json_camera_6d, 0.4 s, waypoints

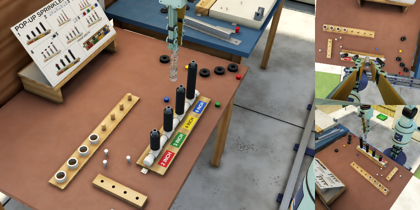R 63 -226 1274, -2 73 69, 47 -60 65, 26. Camera 1109, 0 -72 -69
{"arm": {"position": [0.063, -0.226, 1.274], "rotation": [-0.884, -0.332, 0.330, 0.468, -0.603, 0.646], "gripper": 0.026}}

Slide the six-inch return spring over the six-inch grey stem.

{"arm": {"position": [0.140, -0.310, 1.300], "rotation": [-0.883, -0.326, 0.337, 0.468, -0.613, 0.636], "gripper": 0.023}}
